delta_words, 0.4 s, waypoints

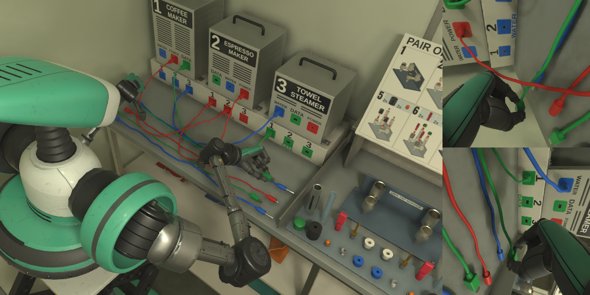R 174 927 808, 69 65 -32, 42 0 91, 4, tips 15 33 124, 16 58 125, 6 44 63, -10 41 57, -22 41 52. L -331 928 1209, -61 63 48, -62 -1 -79, 2, tips 15 -35 125, 16 -60 126, 7 -44 64, -10 -41 57, -21 -41 52. Base. Camera 983, 3 71 71, 100 -4 0

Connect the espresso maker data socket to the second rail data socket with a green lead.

R left 7 up 5 near 9 close 4t501509498i501493498m500500500r499502499l500501499 L left 8 up 5 near 11 close 2t501489497i502512496m500499499r499499500l500500500 B500500500
